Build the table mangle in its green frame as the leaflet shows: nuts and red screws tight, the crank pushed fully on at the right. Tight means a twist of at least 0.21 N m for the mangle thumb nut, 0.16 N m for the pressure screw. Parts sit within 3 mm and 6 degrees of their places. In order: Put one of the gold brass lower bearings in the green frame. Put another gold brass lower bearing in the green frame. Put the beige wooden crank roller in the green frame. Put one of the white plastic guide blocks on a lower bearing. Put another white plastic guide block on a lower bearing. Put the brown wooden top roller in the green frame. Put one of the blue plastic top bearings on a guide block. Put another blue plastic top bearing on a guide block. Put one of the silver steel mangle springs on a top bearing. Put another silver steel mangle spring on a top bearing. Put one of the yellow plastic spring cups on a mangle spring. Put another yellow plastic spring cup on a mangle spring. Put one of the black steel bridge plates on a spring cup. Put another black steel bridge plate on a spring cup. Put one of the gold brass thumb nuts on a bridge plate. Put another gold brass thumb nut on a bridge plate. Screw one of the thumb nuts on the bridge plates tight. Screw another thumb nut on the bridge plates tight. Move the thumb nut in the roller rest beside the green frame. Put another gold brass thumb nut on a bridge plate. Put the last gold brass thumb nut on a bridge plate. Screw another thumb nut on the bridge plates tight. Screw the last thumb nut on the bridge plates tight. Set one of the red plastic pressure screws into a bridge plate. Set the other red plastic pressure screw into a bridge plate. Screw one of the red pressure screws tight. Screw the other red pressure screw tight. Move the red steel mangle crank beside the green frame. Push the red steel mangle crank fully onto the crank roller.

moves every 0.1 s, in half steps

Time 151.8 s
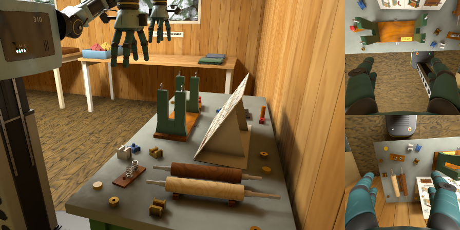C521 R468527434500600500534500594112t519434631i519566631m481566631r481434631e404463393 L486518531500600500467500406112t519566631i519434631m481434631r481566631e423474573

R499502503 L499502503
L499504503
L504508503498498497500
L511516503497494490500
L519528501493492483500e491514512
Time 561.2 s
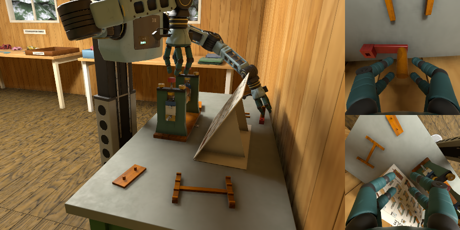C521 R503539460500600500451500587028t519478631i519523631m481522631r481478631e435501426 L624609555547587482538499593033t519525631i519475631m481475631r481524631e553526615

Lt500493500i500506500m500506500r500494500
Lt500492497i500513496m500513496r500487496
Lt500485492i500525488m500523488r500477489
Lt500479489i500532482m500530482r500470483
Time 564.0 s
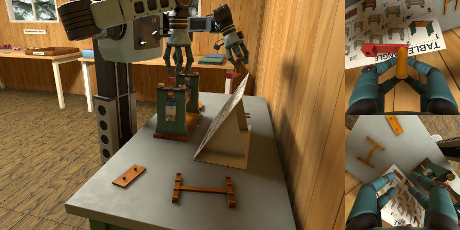C521 R503539460500600500451500587028t519478631i519523631m481522631r481478631e435501426 L571542510539587470563499578015t518515630i519483631m481495627r481506627e560503600

L419528369500510500500i500522490
L431526383499508498500r500491495e487508392
L451518413497506499500e488500426
L471510452e491500464
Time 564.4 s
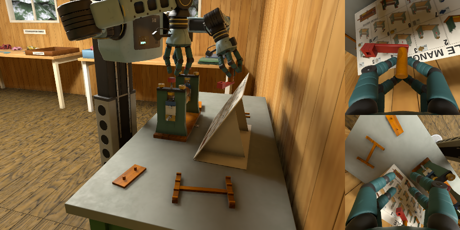C521 R503539460500600500451500587028t519478631i519523631m481522631r481478631e435501426 L559546489538587468566499575015t518515630i519483631m481495627r481506627e559504579

Li500523489r500490495
L495500496
hold
hold
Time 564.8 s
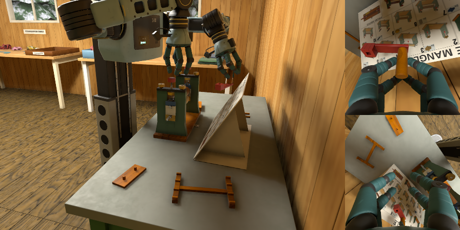C521 R503539460500600500451500587028t519478631i519523631m481522631r481478631e435501426 L558547487537587467567500575015t518515630i519483631m481495627r481506627e558504577

hold
hold
B499498501
B496491504
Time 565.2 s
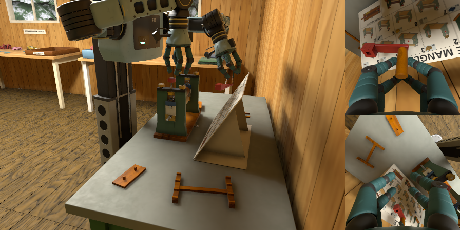C521 R503539460500600500451500587028t519478631i519523631m481522631r481478631e435501426 L558547487537587467567500574015t518515630i519483631m481495627r481506627e558504577

B491482508
B487472512
B483463516
B479454520
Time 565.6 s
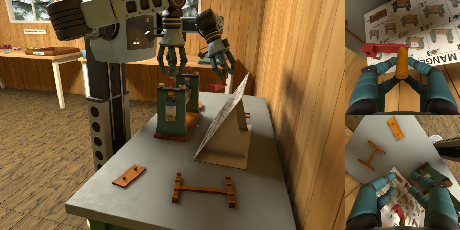C521 R496539456500600500448500585028t519478631i519523631m481522631r481478631e429501419 L550547484538587468564500577015t518515630i519483631m481495627r481506627e547504573

B476448523
Li499524488m500511494 B474443526
B473440527
B471437527
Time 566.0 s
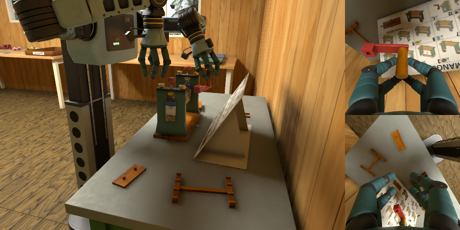C521 R482539445500600500442500581028t519478631i519523631m481522631r481478631e417501403 L534547478540587471558500581015t518515630i519484631m481495627r481506627e524504566

B471437527
Lt500487495i499524488r500489494 B472438527
B473441526
B475446525
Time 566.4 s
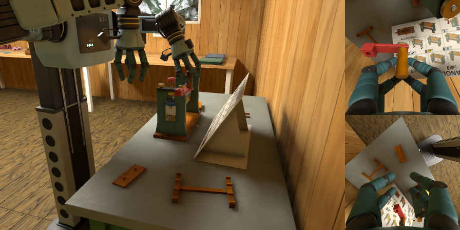C521 R466539431500600500435500576028t519478631i519523631m481522631r481478631e406501386 L515546468543587475552499586015t518515630i519484631m481495627r481506627e499504557

B478451521
B482458518
B485467515
B489477511
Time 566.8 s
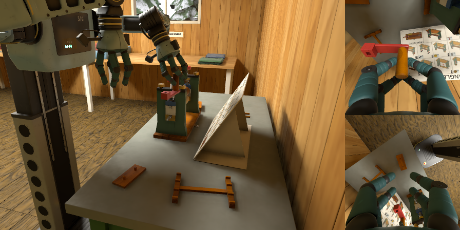C521 R457539421500600500431500572028t519478631i519523631m481522631r481478631e401501373 L504547460544587477547499588015t518515630i519484631m481495627r481506627e483504550

B493487506
hold
hold
hold
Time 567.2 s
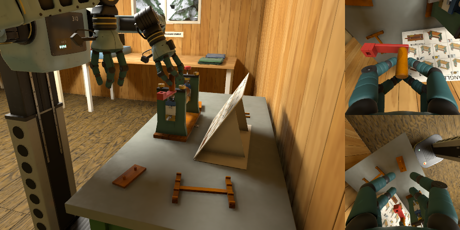C521 R455539420500600500430500572028t519478631i519523631m481522631r481478631e399501371 L502547459544587477546500589015t518515630i519484631m481495627r481506627e479504548

hold
hold
hold
Li499524488
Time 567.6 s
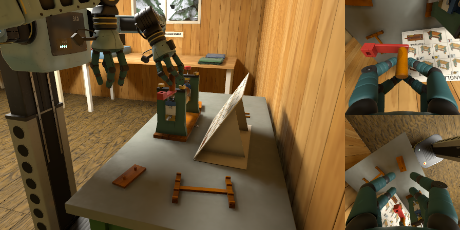C521 R455539420500600500430500572028t519478631i519523631m481522631r481478631e399501371 L501547459544587477546500589015t518515630i519484631m481495627r481506627e479504548

L499500503i499524488
Li499525488
Li499525488
Li499525488
Li499524488
L497502502i499524488
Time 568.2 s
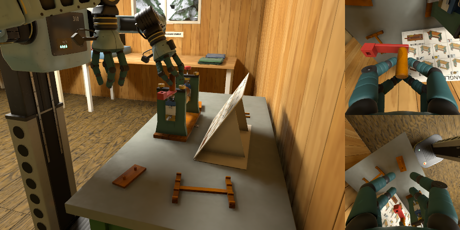C521 R455539420500600500430500572028t519478631i519523631m481522631r481478631e399501371 L502547460544587477546500589015t518515630i519484631m481495627r481506627e479504548

L487524505500504500500i499524488
L474554508500508500500i498525488
L459592512500514500500i498525488
L448618513500520500500i498525488
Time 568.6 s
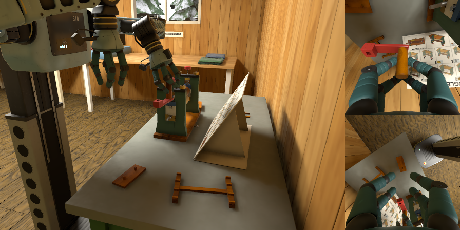C521 R455539420500600500430500572028t519478631i519523631m481522631r481478631e399501371 L497557461543587475551499586015t518515630i519484631m481495627r481506627e479508550

L440634516501526502500i498525488
L438638517499530503500i498525488e489558525
L438640517498530501500i498525488e487556526
L440640516498530501500i498525488e485556518
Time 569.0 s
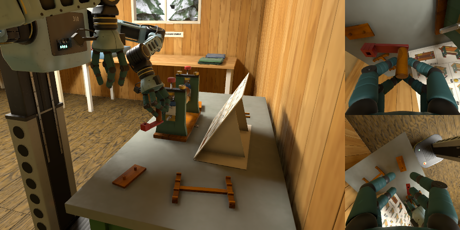C521 R455539420500600500430500572028t519478631i519523631m481522631r481478631e399501371 L488580463538587468564500577015t518515630i519484631m481495627r481506627e477518554

L448636513500526500500i498525488e483558514
L459630512499522498500i498525488e481558506
L473612509499516498500i498525488e482550501
L485590506i498525488e485540494
